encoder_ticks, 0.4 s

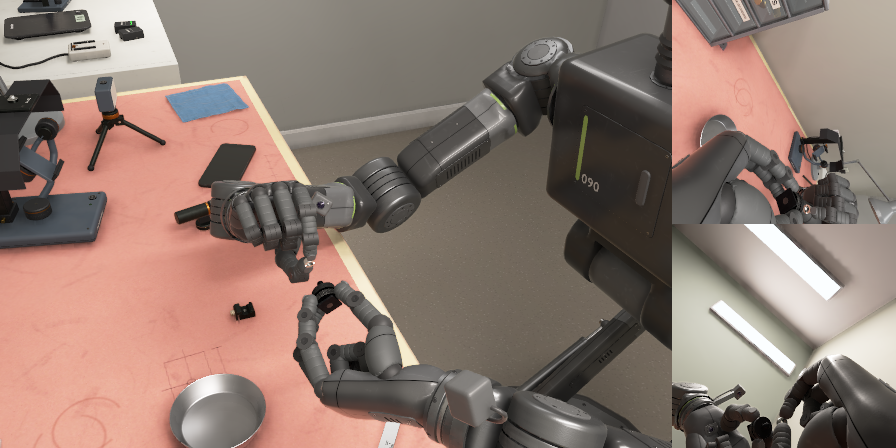R joints 66 3 -25 61 132 -61 -82, 594 80 220, 8 98 -19, -9 20 98, 0, tips 18 35 106, 19 55 108, 6 44 66, -10 41 59, -22 41 53. L joints 73 50 -52 89 128 -41 71, 595 130 212, -8 -97 22, -84 18 51, 15, tips 14 -30 124, 23 -59 126, 6 -60 125, -10 -43 56, -22 -42 51. Torso joints 210. Camera 771 526 616, -34 -74 -58, -91 42 0
2797,2080,1768,2740,3547,1359,1116,0,18,35,106,19,55,108,6,44,66,-10,41,59,-22,41,53,2876,2620,1460,3056,3507,1579,2858,15,14,-30,124,23,-59,126,6,-60,125,-10,-43,56,-22,-42,51,210

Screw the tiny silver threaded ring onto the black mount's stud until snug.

2806,2059,1753,2714,3557,1367,1085,0,18,39,105,20,51,106,6,44,66,-11,42,59,-21,41,53,2876,2619,1459,3056,3506,1579,2859,0,17,-53,116,21,-43,120,5,-50,120,-11,-42,56,-22,-42,51,210
